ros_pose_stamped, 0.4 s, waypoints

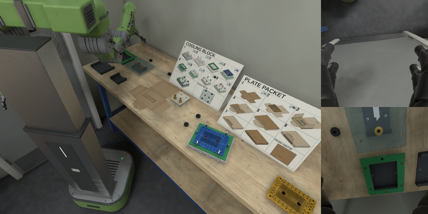R 673 -168 162, 0 0 -100, -71 71 0, 126, tips 18 -97 131, 18 97 132, -18 97 132, -18 -97 132. L 136 489 -9, -1 0 -100, -70 71 0, 126, tips 18 74 147, 18 -74 147, -18 -74 147, -18 74 147. Base. Camera -597 -562 832, 70 10 -71, 15 -99 0
right_pose: {position: {x: 0.6731, y: -0.1682, z: 0.1619}, orientation: {x: 0.383, y: -0.924, z: 0.002, w: 0.001}}
right_gripper: {position: 0.1261}
right_thumb: {thumb_x: 0.0183, thumb_y: -0.0971, thumb_z: 0.1305}
right_index: {index_x: 0.0184, index_y: 0.0973, index_z: 0.1318}
right_middle: {middle_x: -0.0184, middle_y: 0.0974, middle_z: 0.1317}
right_ring: {ring_x: -0.0184, ring_y: -0.0966, ring_z: 0.1322}
left_pose: {position: {x: 0.1359, y: 0.4891, z: -0.0095}, orientation: {x: 0.381, y: -0.925, z: 0.000, w: 0.003}}
left_gripper: {position: 0.1261}
left_thumb: {thumb_x: 0.0184, thumb_y: 0.0740, thumb_z: 0.1466}
left_index: {index_x: 0.0184, index_y: -0.0741, index_z: 0.1465}
left_middle: {middle_x: -0.0184, middle_y: -0.0741, middle_z: 0.1465}
left_ring: {ring_x: -0.0184, ring_y: 0.0741, ring_z: 0.1465}
base: {forward: 0.0000, left: 0.0000, turn_left: 0.000}

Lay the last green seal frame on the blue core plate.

right_pose: {position: {x: 0.6719, y: -0.1670, z: 0.1637}, orientation: {x: 0.383, y: -0.924, z: 0.002, w: 0.000}}
right_thumb: {thumb_x: 0.0183, thumb_y: -0.0970, thumb_z: 0.1306}
right_index: {index_x: 0.0184, index_y: 0.0976, index_z: 0.1315}
right_middle: {middle_x: -0.0184, middle_y: 0.0972, middle_z: 0.1316}
right_ring: {ring_x: -0.0184, ring_y: -0.0975, ring_z: 0.1314}
left_pose: {position: {x: 0.1339, y: 0.4899, z: -0.0096}, orientation: {x: 0.381, y: -0.925, z: 0.000, w: 0.003}}
base: {forward: 0.0507, left: 0.0212, turn_left: 0.117}
